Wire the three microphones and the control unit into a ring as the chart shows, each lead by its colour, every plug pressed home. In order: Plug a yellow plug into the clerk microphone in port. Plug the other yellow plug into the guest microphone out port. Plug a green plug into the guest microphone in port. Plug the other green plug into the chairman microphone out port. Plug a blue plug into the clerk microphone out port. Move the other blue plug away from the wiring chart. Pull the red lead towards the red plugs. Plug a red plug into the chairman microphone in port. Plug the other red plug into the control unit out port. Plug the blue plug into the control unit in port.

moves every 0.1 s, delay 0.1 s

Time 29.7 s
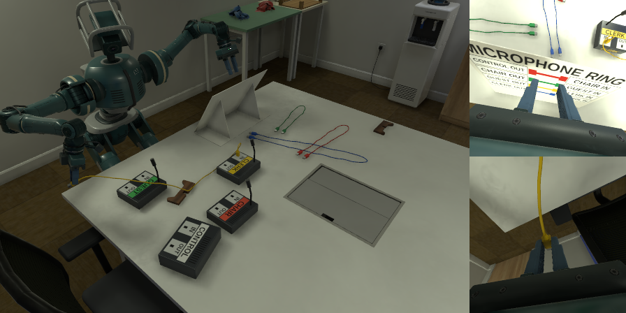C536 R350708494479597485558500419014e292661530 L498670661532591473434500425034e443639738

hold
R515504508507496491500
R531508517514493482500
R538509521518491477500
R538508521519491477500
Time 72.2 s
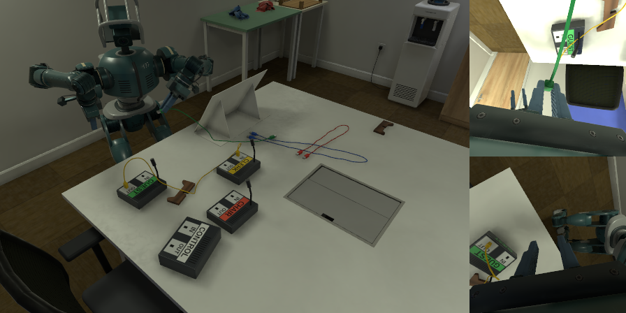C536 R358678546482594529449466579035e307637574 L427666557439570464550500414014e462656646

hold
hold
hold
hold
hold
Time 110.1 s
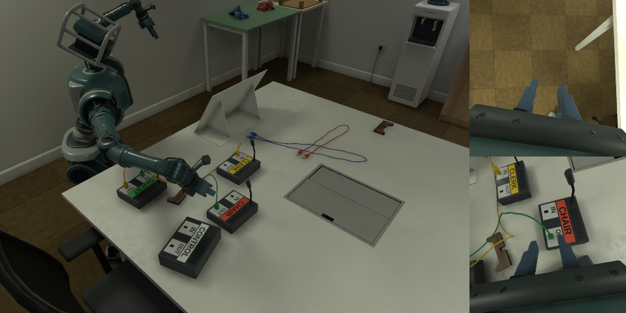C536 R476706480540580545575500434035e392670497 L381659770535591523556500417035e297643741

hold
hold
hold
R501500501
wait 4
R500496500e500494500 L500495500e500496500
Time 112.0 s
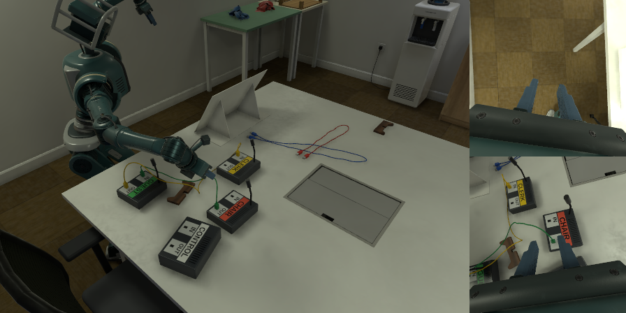C536 R476686480540580545575500434035e393650498 L381639770535591523556500417035e297624741

hold
hold
hold
hold
B501501502
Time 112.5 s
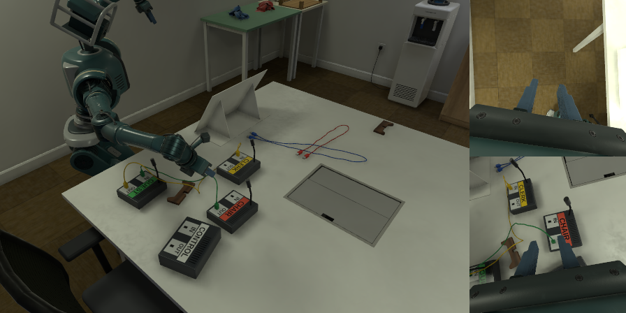C536 R476685480540580545575500434035e393648497 L381637770535591523556500417035e297622741

B508505508
B520513519
B533523530
B542529538
B544531540
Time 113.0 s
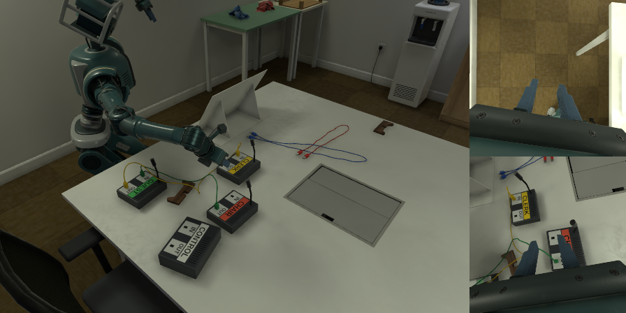C536 R492685498537579548579500439035e404648507 L379637781534591526561500421035e297622745

B541528538
B532523530
B520514519
B509505509
B512502510
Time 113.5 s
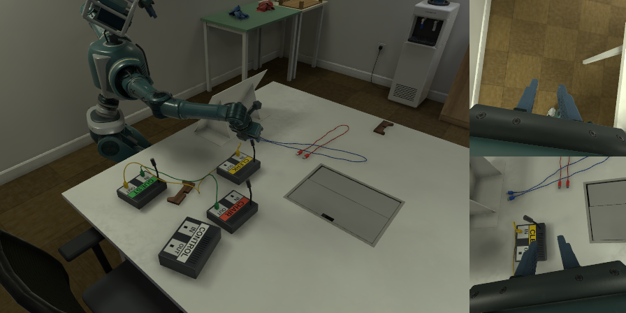C536 R518684532531580551585500448035e432648534 L375638802531591529569499428035e297622758

L500498498 B526505520
B542511532
B552514539
B553514540
B547512536
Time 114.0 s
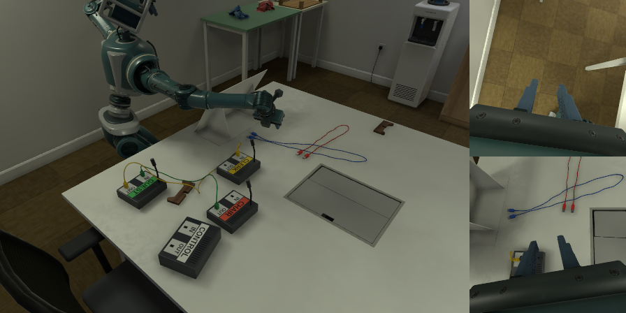C536 R542684560526580554590500456035e453648551 L374638814528591532576500435035e300622762

B535509527
B519505515
hold
hold
hold
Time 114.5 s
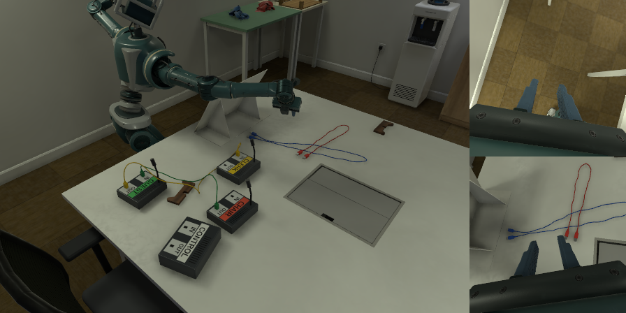C536 R558685580523580556593500462035e473648570 L373637823526591533580500440035e303622768

hold
hold
hold
R498499502499498500500
R489493513497487501500
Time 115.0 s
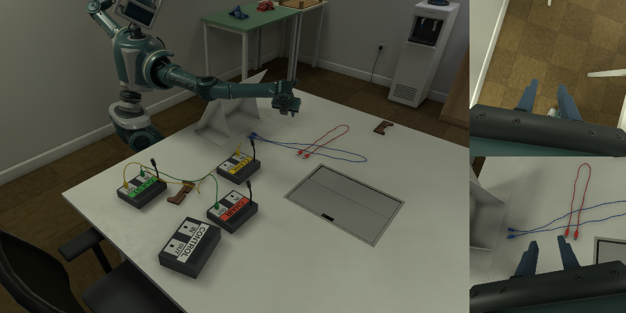C536 R557685580523580556593500462035e472648569 L373637823526591534580500440035e302621768

R480486524494475501500
R475482530491469501500
R474482530490468500500
R475482529491468500500
R476482528491468499500
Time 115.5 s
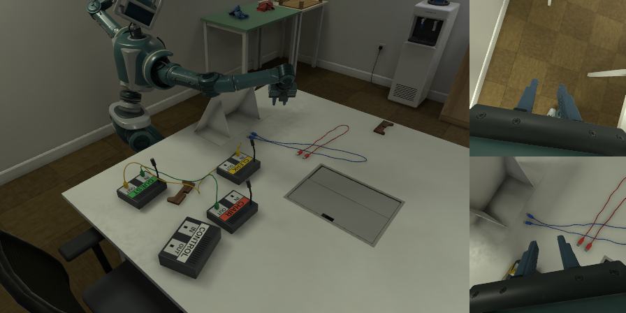C536 R547677593497587549600499508035e475645571 L373637823525591534580500440035e303621768

R476482528492468498500
R476482528492469497500
R477482528492469496500
R478482528493468495500
R479483528494468494500
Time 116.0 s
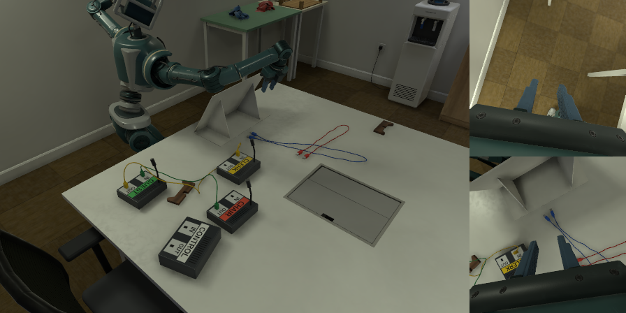C536 R534668608479594527580500561035e477641575 L373637823525591534580500440035e303621768

R480482528495469494500
R480482528495469493500
R480482528496469492500
R481483527497469492500
R483484527498469492500
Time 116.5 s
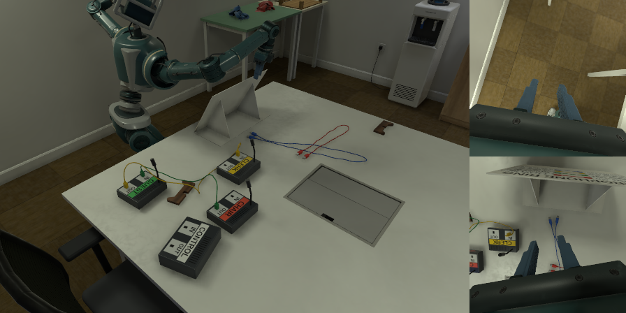C536 R523657624483598505528500596035e477630578 L373637823525591534580500440035e303621768

R486488525499468492500
R488493522500468492500e499492503
R491498518501469492500
R493502515502469492500
R496507511504469492500
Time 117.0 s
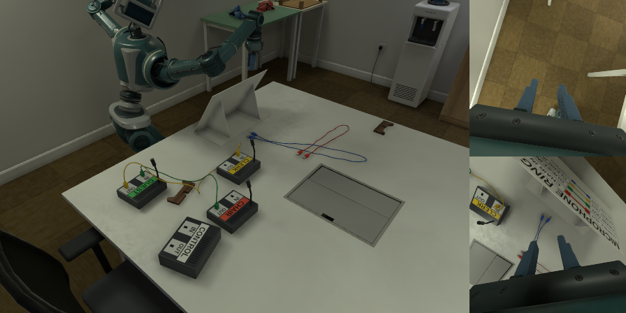C536 R517654635496600498477501597035e477627580 L373637823525591534580500440035e303621768

R498511508504468492500
R501515505505468493500
R503520503506469493500
R505525499507469494500
R506528496508468495500
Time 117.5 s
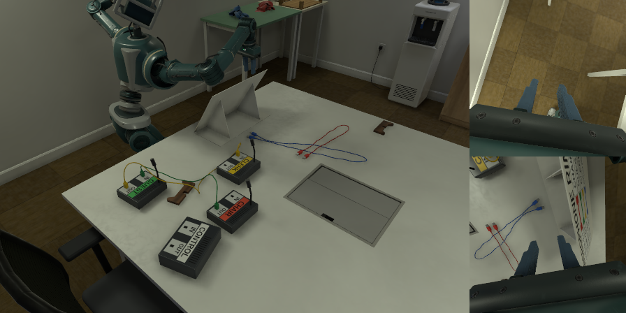C536 R517662638508599508428500569035e475633575 L373637823526591533580500440035e302621768

R508531493508468496500
R509534492508468496500
R509535491509468497500
R508534491509468498500
R508534491509468499500
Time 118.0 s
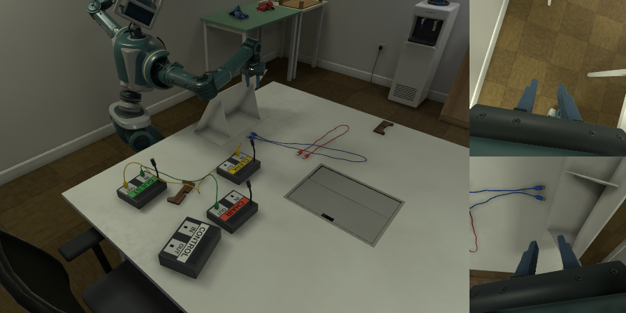C536 R522679634505596527402500518035e470646567 L373637823526591533580500440035e303621768

R508534490509468500500
R507534490510468501500
R507534490510468502500
R507534489509468503500e513494513
R506534488508468504500
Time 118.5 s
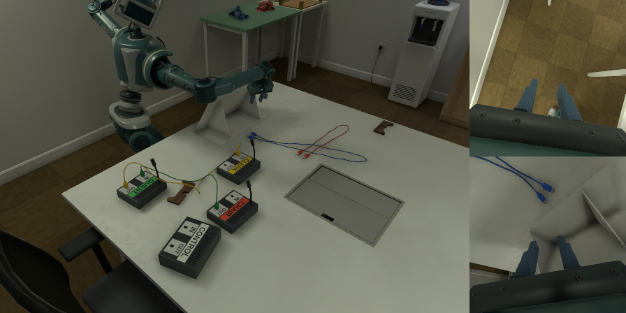C536 R525697628483590539408500462035e470649566 L373637823526591534580500440035e302621768

R506533487508468504500
R506534487507468505500
R507535487506468506500
R507538487505470506500
R505541490504478504500
